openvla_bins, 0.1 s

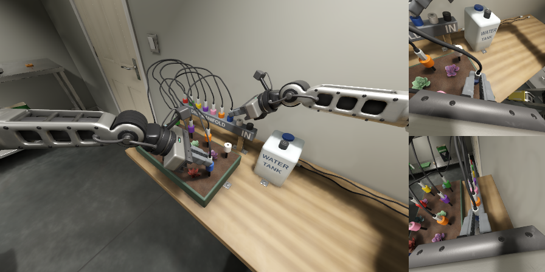R 111 -89 536, -61 11 78, 64 -51 57, 11. L 6 66 400, 76 39 52, 18 64 -74, 12. Base. Head 0 40. Camera 439, 0 -77 -64

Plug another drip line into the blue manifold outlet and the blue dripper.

128 128 128 128 128 128 0 128 128 128 128 128 128 1 128 128 128 128 128
